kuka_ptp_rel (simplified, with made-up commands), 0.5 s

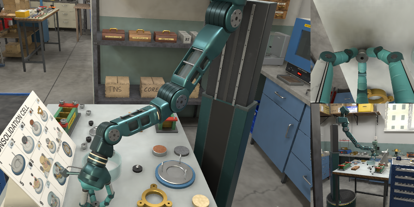R joints 11 32 52 18 -47 150, 607 -81 863, 0 -1 -100, -98 -17 0, 21, tips 0 -18 152, 16 9 152, -17 10 152. Torso joints 794. Base. Camera 1013 453 1538, -71 -56 -42, -64 76 7

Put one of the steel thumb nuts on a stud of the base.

PTP_REL {A1 -0.01, A2 -1.55, A3 16.10, A4 -3.02, A5 -13.95, A6 5.14}
GRIP(6.3)
